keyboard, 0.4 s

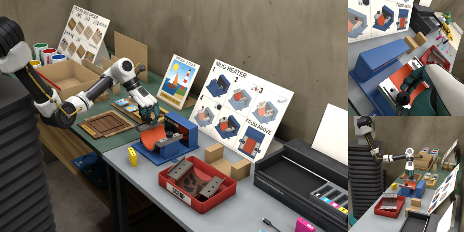R -101 841 1518, 0 100 0, 85 0 -53, 29, tips 14 25 124, 24 69 125, 6 69 125, -10 42 57, -22 41 52. Base. Camera 952, 0 48 88, 100 0 0

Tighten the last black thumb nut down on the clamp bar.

> s1 q48 z2 thumb 1 -1 0 index 0 1 0 middle 0 1 0 ring 0 0 4 little 0 -1 3
